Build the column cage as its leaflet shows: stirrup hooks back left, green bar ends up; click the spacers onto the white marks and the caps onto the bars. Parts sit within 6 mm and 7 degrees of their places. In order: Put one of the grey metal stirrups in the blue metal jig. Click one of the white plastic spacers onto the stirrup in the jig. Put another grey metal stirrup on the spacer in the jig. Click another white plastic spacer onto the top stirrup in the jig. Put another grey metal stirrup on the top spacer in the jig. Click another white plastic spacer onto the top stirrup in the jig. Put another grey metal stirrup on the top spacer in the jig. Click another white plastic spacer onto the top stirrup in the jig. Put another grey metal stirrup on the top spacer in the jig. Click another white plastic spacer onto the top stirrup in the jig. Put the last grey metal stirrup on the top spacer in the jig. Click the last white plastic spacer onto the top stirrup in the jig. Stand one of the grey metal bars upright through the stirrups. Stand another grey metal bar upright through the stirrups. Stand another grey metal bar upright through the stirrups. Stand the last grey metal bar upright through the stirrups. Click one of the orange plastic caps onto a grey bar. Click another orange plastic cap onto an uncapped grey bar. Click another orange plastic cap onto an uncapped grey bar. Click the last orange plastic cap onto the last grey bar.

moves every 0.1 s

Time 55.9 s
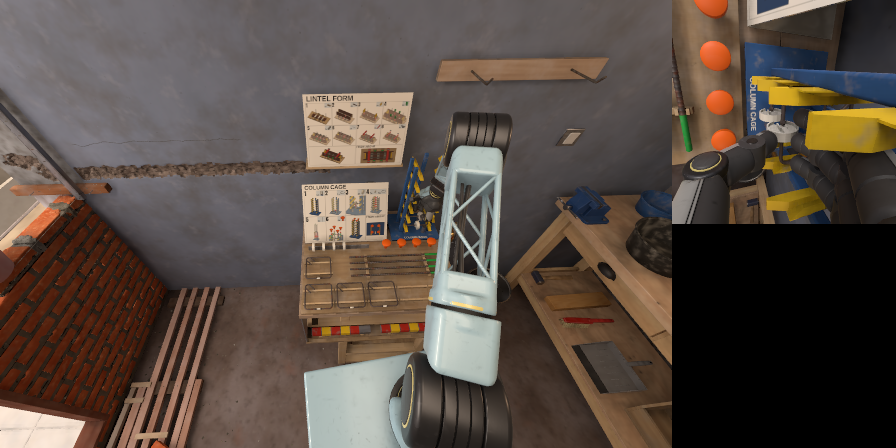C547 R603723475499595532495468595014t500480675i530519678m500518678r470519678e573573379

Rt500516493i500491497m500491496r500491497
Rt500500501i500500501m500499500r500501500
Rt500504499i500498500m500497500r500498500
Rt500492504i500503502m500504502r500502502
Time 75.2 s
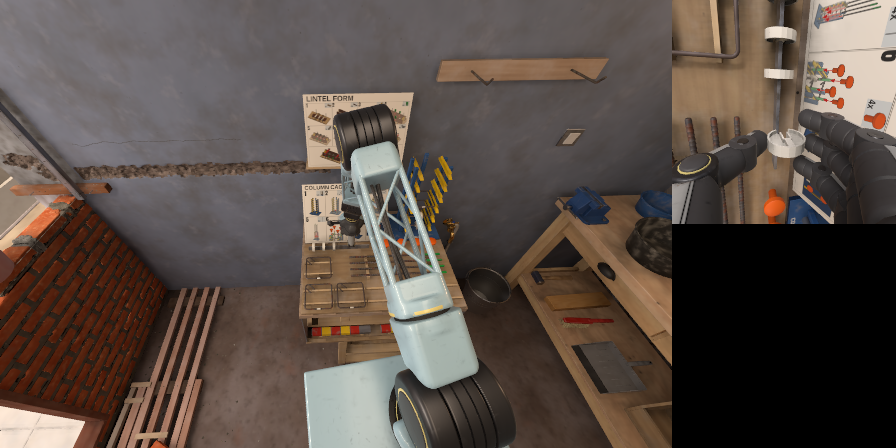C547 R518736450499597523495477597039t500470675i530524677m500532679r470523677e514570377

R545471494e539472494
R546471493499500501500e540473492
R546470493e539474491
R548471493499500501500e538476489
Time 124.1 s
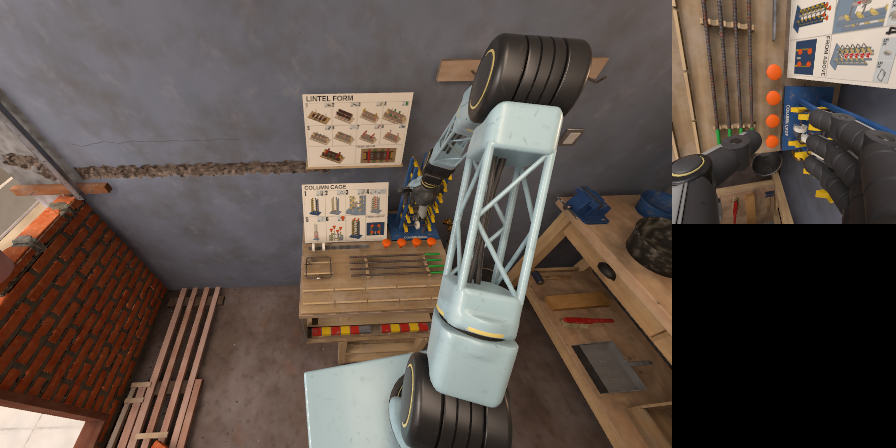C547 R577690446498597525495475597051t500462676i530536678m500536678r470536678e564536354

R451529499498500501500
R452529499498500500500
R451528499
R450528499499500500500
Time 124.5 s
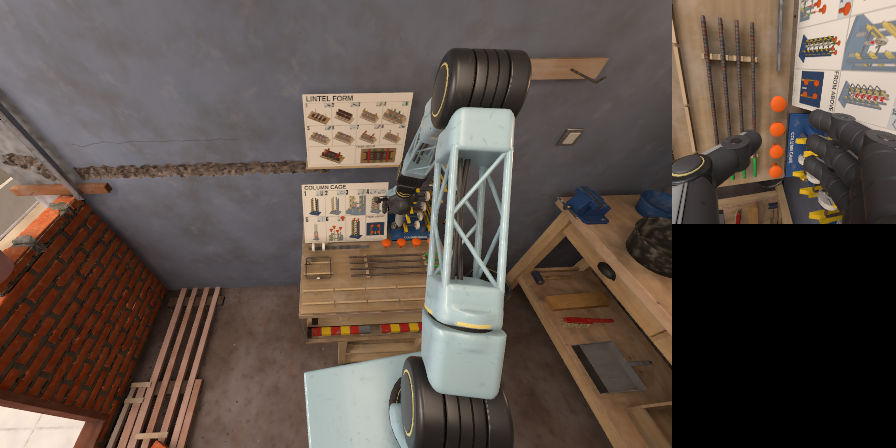C547 R557702445498597523496477597051t500462676i530536678m500536678r470536678e552542361

R451529498
R452529499
R452529499
R452529498
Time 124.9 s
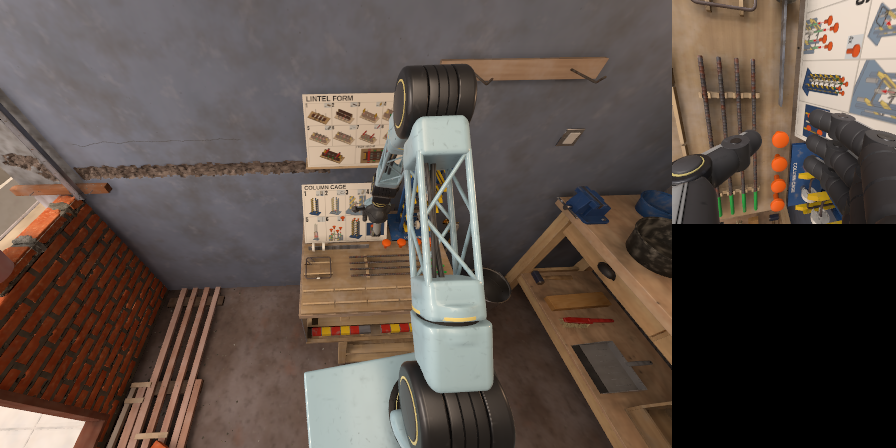C547 R537714445498598522496478597051t500462676i530536678m500536678r470536678e538549368

R452529498
R452529498
R451528499
R451528499
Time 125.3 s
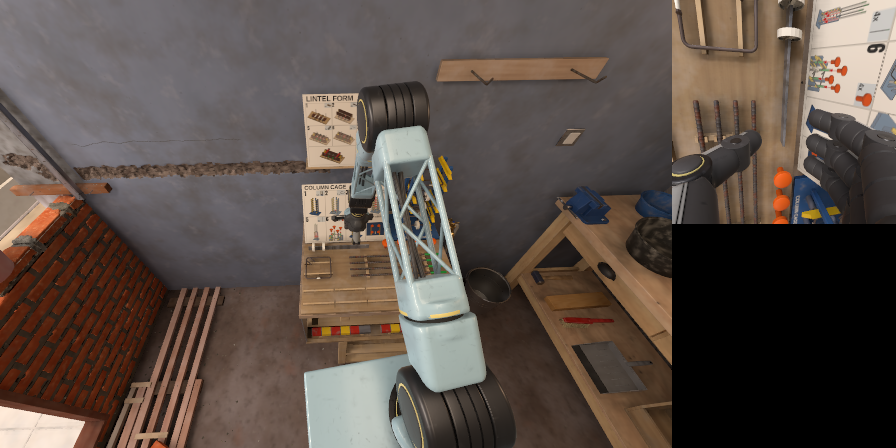C547 R520725444498598522496478597051t500462676i530536678m500536678r470536678e523558372

R452529499501500499500
R452529499
R452529502
R454527505
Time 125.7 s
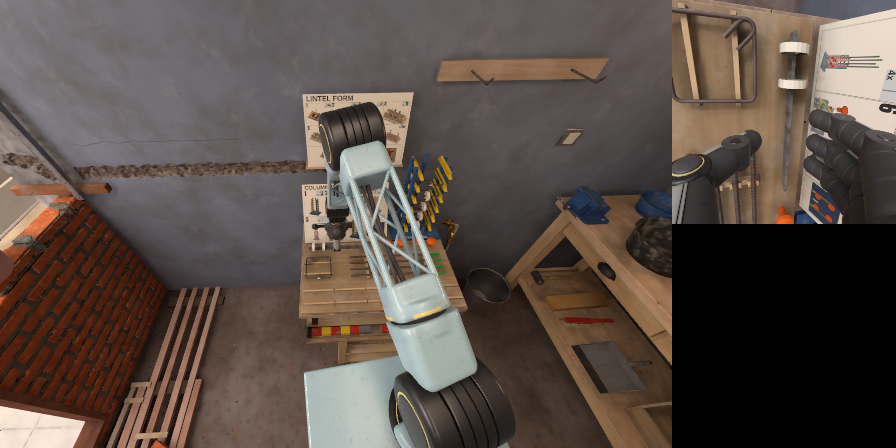C547 R498738445499597523496477597051t500462676i530536678m500536678r470536678e505569374

R462524509
R471518511
R484510508501500500500
hold
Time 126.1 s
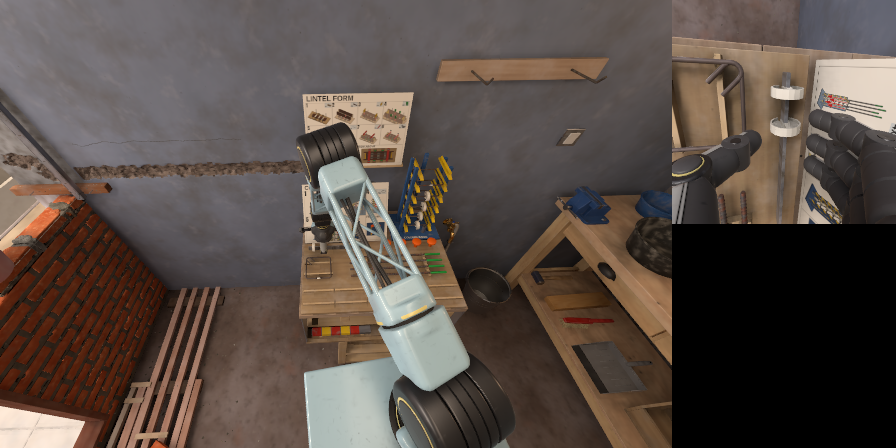C547 R485746448499597523496477597051t500462676i530536678m500536678r470536678e494579374

hold
hold
R500500500
R500500500
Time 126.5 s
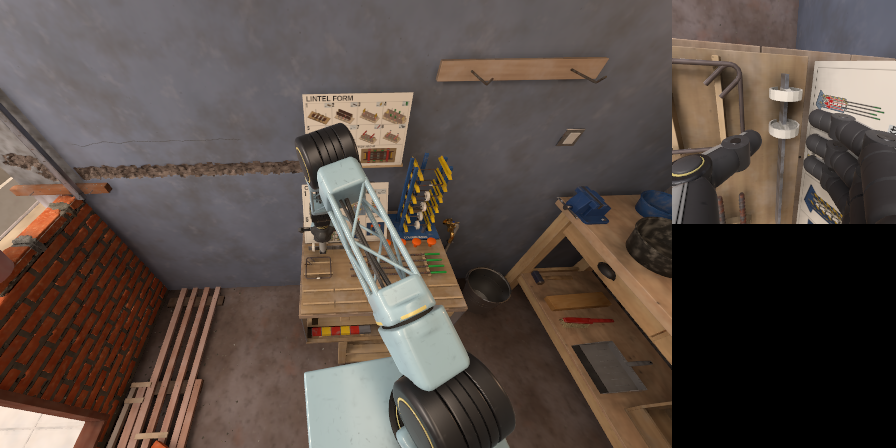C547 R484746448499597523496477597051t500462676i530536678m500536678r470536678e494579374

R501506501
R501516504
R501523505
R500523505
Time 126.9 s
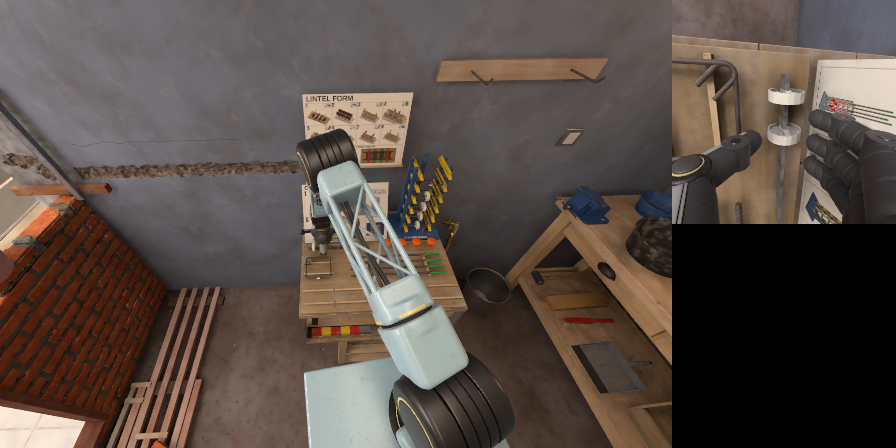C547 R485752449499597523496477597051t500462676i530536678m500536678r470536678e494584376

R500516504
R500508502
hold
hold
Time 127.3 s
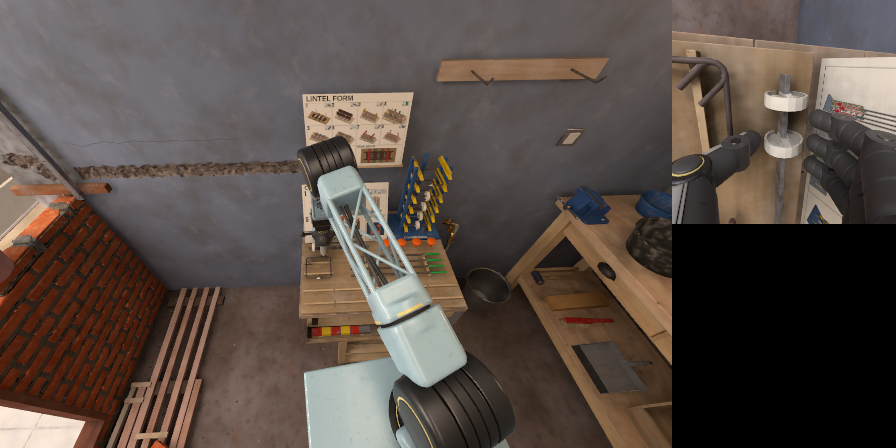C547 R485756451499597523496477597051t500462676i530536678m500536678r470536678e494589377

Rt500503500i500496500m500496500r500496500
Rt500507500i500493500m500493500r500493500
Rt500510500i500490500m500490500r500490500
Rt500505500i500495500m500495500r500495500
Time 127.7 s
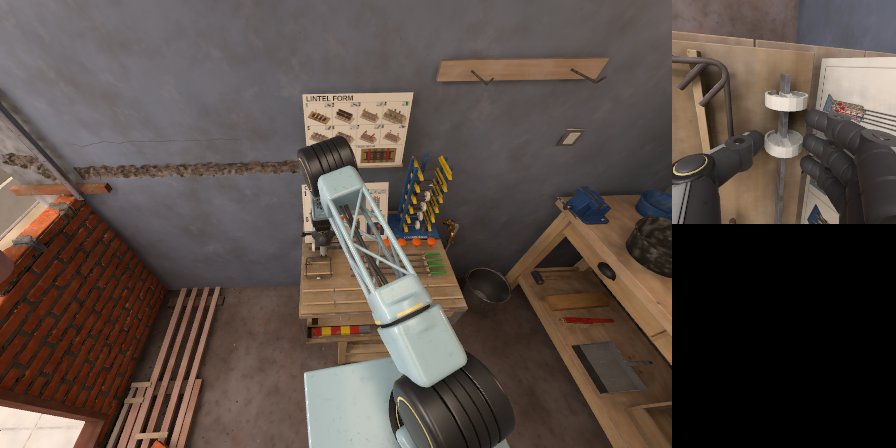C547 R485756451499597523496477597041t500467676i530530678m500531678r470530678e494588377

Rt500499500i500495500m500500499r500495500
Rt500502499i500500499m500497498r500500499
Rt500506498i500499499m500495498r500498499
Rt500510498i500498499m500494499r500498499
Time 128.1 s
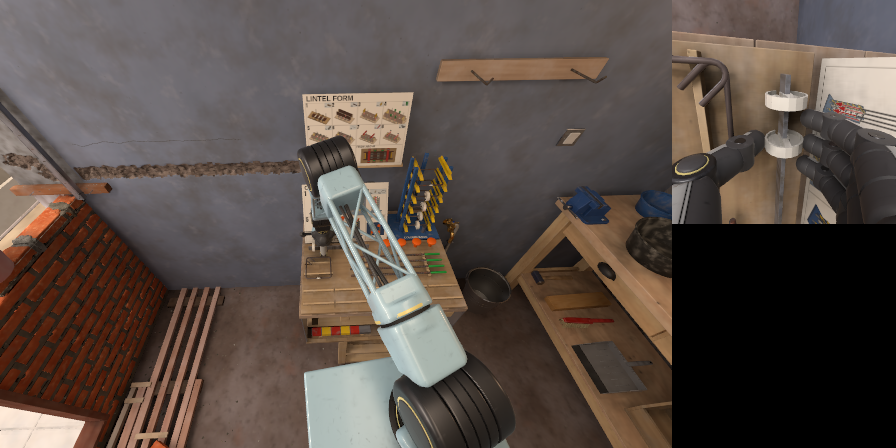C547 R485756451499597523496477597040t500467676i530526677m500531678r470527678e494588377

Rt500509498
Rm500493499
Ri500498500m500491499r500498500
hold
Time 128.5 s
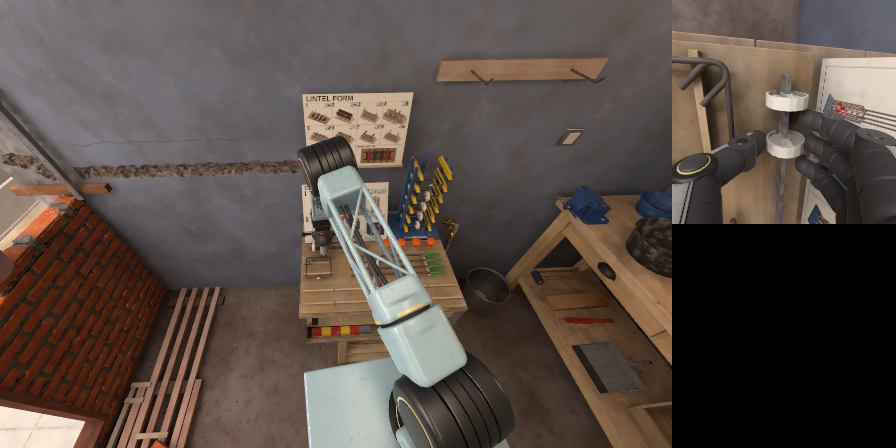C547 R485756451499597523496477597039t500469675i530525677m500532678r470525677e494588377

hold
R500489500m500491498
R500477500
R501466500
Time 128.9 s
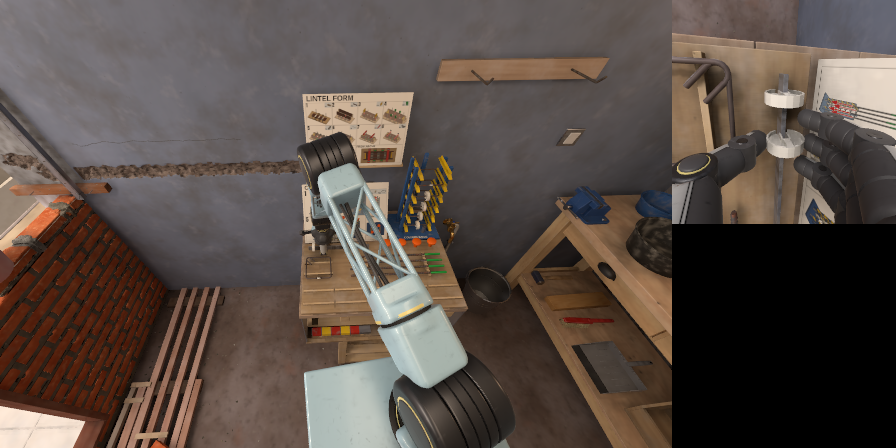C547 R485753450499597523496477597039t500469675i530523677m500532679r470524677e495585376

R505462500
R516461499
R529462498e521466492
R539464497499500500500e530466494
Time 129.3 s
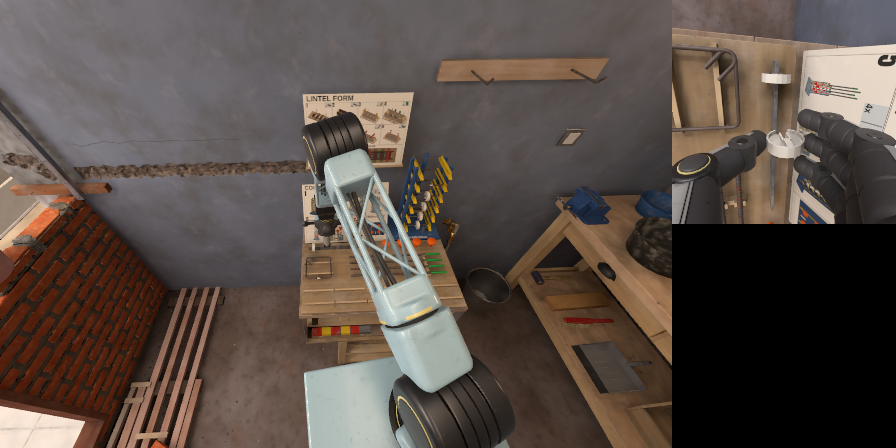C547 R489738450499597524496476597039t500470675i530523677m500532679r470524677e500571372

R542464496498500501500e535466495
R543464496
R543464496
R544464496499499501500
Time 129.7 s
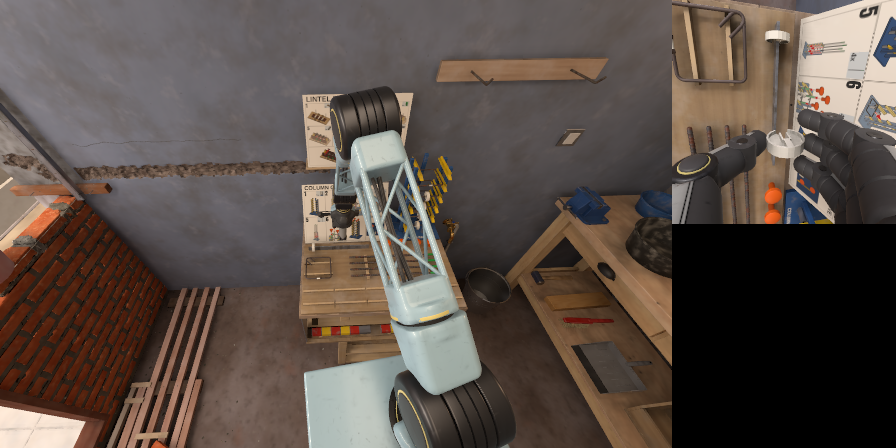C547 R506723449498597523496477597039t500470675i530523677m500532679r470524677e514558369

R544463497
R546464497
R545464496499501500500
R543464496
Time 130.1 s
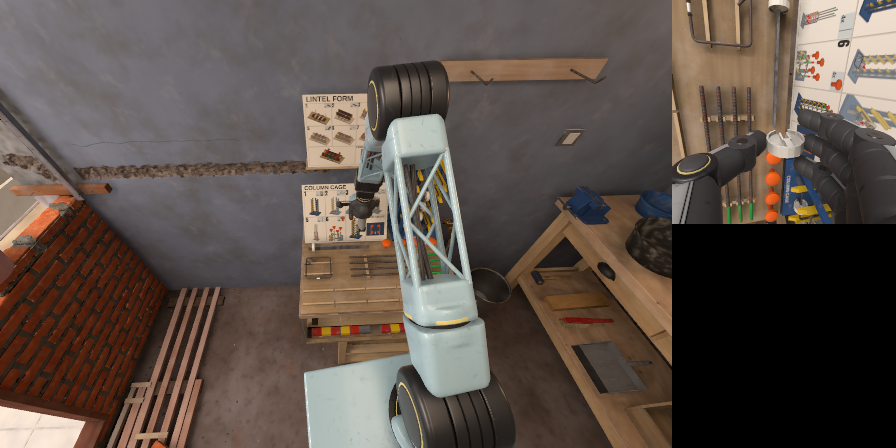C547 R527707447497598522495478597039t500470675i530523677m500532679r470524677e530545364

R543464496
R544464496500500500500
R544464497
R544464496501500500500
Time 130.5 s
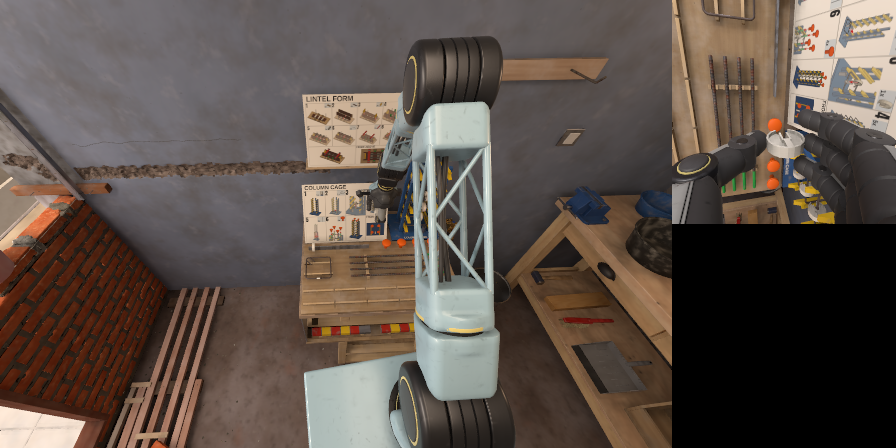C547 R544692445497597522496478597039t500470675i530523677m500532679r470524677e542536356

R544465496
R546468497502500500500
R549471499502500499500
R552478500502500499500
